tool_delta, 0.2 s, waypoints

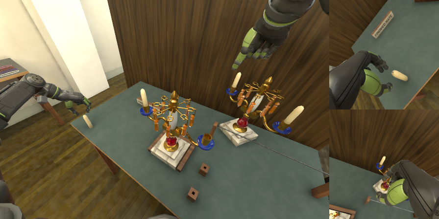R 224 149 376, -19 97 17, 67 0 75, 19, tips 15 23 124, 15 71 126, 6 43 74, -10 40 66, -22 39 59. L -441 458 492, -1 100 0, -82 -1 -58, 35, tips 15 -22 125, 24 -71 125, 6 -72 125, -10 -40 66, -22 -39 59. Base. Head 12 42. Camera 568, 0 67 74, 100 0 0

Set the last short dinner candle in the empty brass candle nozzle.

R500499499500500500499t500500500i500500500m500500500r500500499l500500499 L517499513501501501500t501500499i500500500m500500500r500500500l500500500 B500500500
